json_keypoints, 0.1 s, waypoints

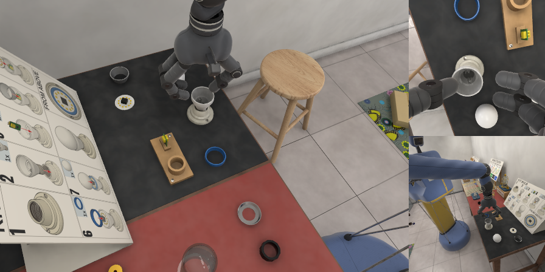R 789 -54 107, 0 1 -100, 83 56 0, 46, tips 0 -36 162, 15 33 161, -15 33 161. Camera 639 401 664, 14 -53 -84, -92 -38 9
{"arm": {"points": [789.3, -54.3, 227.4, 761.4, -72.2, 107.5, 816.2, -35.2, 107.4], "thumb": [0.0, -35.7, 161.5], "index": [15.2, 33.1, 161.0], "middle": [-15.2, 32.7, 160.9]}}

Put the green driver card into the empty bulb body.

{"arm": {"points": [807.5, 16.8, 221.6, 790.0, -2.6, 101.8, 831.0, 27.9, 101.7], "thumb": [0.0, -29.7, 158.6], "index": [15.2, 22.5, 160.2], "middle": [-15.2, 24.1, 160.2]}}
